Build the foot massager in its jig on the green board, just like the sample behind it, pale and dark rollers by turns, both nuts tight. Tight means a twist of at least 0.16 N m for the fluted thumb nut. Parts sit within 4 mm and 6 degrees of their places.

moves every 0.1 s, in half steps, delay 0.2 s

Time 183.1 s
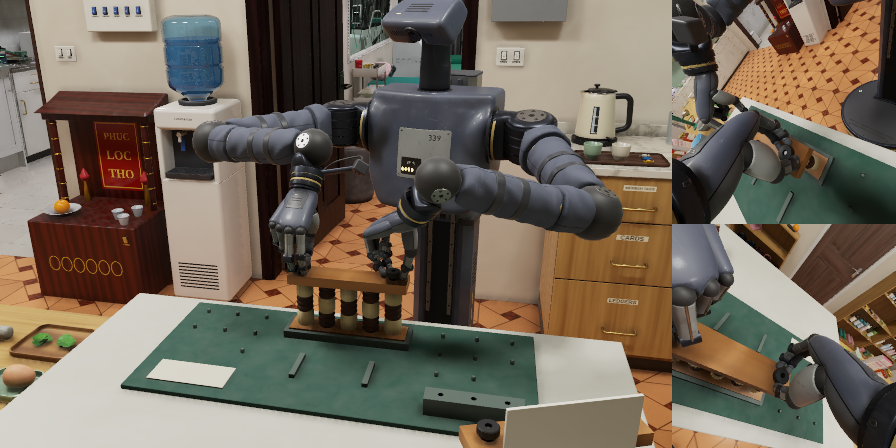C521 R487622521501600500446501416018t512530623i524563625m506562625r490541557l479540553e439581595 L528622511500600499550499413016t524469623i523437625m506439624r490460558l479460552e609595508

R502504498500526502500 L498502498502528500500t486492497i500502499m500505498
Rt512511497m499492497r499501499l500501499 Lt487494498i500501500m501503499r500499499l500499499
Lt488496498i500499500r500499499
R502504498498494500500t509508498i499497499m500494498r500501499 L494502499500496502500t493498499m501502499
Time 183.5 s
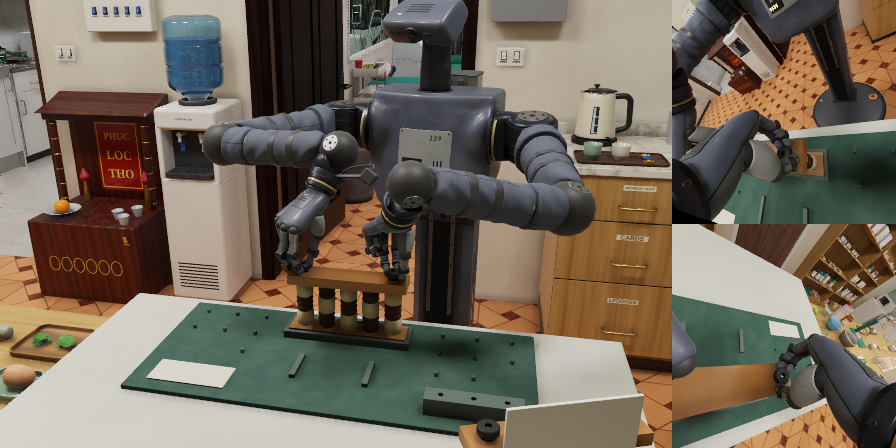C521 R487622521500600501424500435018t510531623i524563625m506564625r490542557l478541552e444580588 L529622511500600500523500403015t523467623i523439624m506437624r490459557l478459551e602593509

R502504498498456498500t503503500i500499500m500498500r501500500 L494504499500458502500t497499500i500500499m500501500
R502504498500414498500t499499500i500501500m500501500r500500501e454502568 L494504499500416500500t501500500i500499500m499500500r500501501e575508498
R502504500500394498500t498498500i500501500m500503500 L496504499500396500500t500501500i500498500m499498500
R502504500500390498500t497497500i500502500m501504500 L497504496500392502500t500502500i500496501m499497500
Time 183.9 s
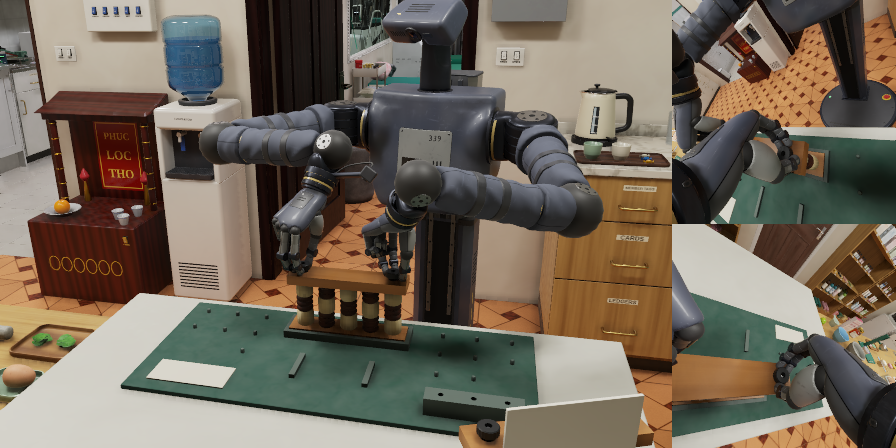C521 R487622521500600501448501415020t512530624i524565625m506563625r490542556l478542551e439580595 L528622511501600499552499415018t523470624i524439624m506436625r490458556l478459551e610594508

R502504498498396498500t499497500i500503500m501504500e469502561 L499504496502398502500t500502500i500497500m500496500
R502504498498404498500 L500504498502406502500i500497500
R500504500498410498500m500503500 L500504500500410502500i500497500
R498504500498412498500i501502500 L500504500500410502500t502501499
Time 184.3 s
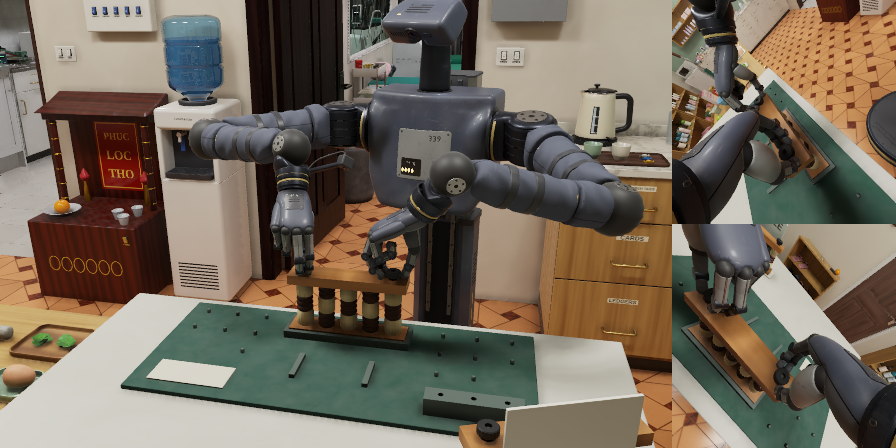C521 R487622521500600501522501402026t510526624i523567625m507567625r490542557l478542551e432581607 L528622510501600499597499474024t522472624i524435624m506433624r490459557l478459551e626594510

R500504498500410500500i501502500 L500504502500410502500
R500504498500408500500 L500504502500410500500t503501500i500501500
R500504498500406498500 L500502498500406500500
R498504498500400500500t499499500 L499504496500400500500
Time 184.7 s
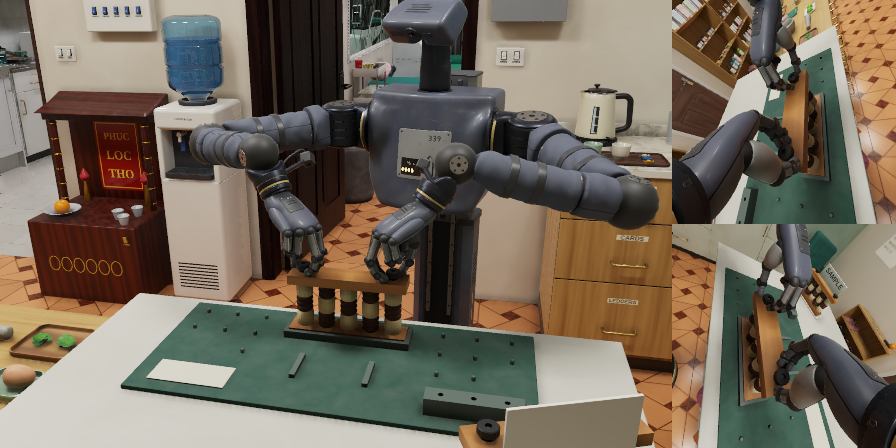C521 R487622521499600501578501437028t511526624i524569625m507569625r490542557l478542551e434585604 L528623511500600500592500540025t523473623i524434624m506432624r490459557l478459551e629592510

R498504498500396500500t498499499i500499500m500499500 L498504498500396500500
R500504498500426498500i500498500 L498502500500426500500
R500504498500470500500 L498502500500470498500
R500502500500494502500t503497502i499502501m500501501r500498504l500498505
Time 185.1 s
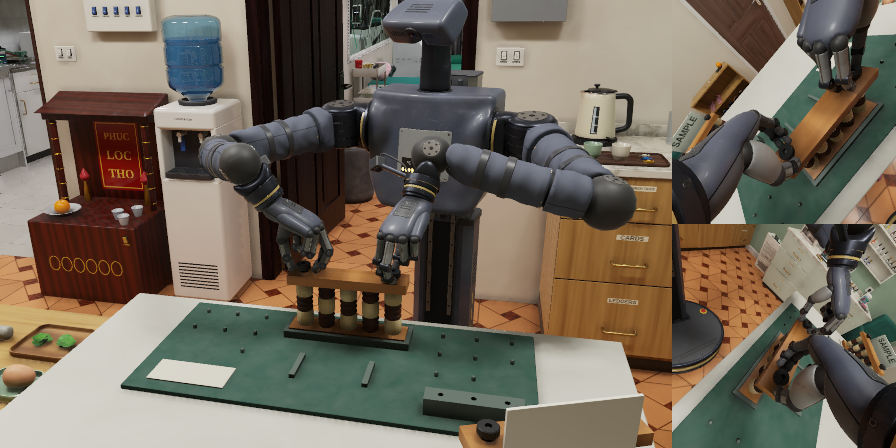C521 R488622521501600500600499499028t510525623i524569625m507569625r490542557l478542551e442588591 L528622510499600500547501588025t523473623i524434624m506432624r490459557l478459551e616591508

Rt505503501i499500500m500499500r500498508l501497508 Lt493501501i500499501m501501501r500501507l501502506
Rt506514498i499495499m499494498r500499505l501498505 Lt492499501i500501501m501503501r500501509l501502509
Rt506527492i499487497m499487496r500501500l501501500 Li500502501
Rt506531489i498485496m499486495r500500497l501501497 Lt496497500i500504500m500504500
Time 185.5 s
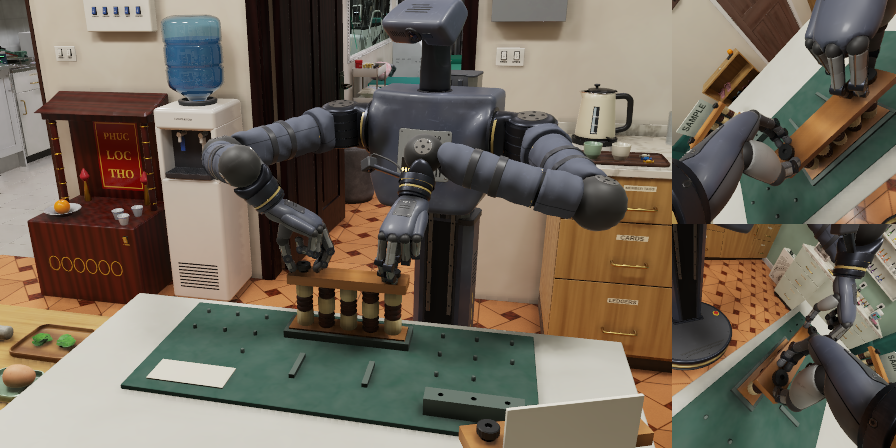C521 R488622521500600500600500502026t512527624i523568625m506567624r490540563l479539558e442588590 L528622510499600500545500589025t519473624i524434625m506433625r491460563l479461556e615591508

Rr500500497 Lt498496500i500504500m500505500
Rt506529488i498486495m500487495r500500497l500500498 Lt498496500i500505500m500505500
Rl500500498 Lt498501500i500504500m499500500
Ri499486496r500501497l500500498 Lt499491498i499503499m499505498r500500499l500500499
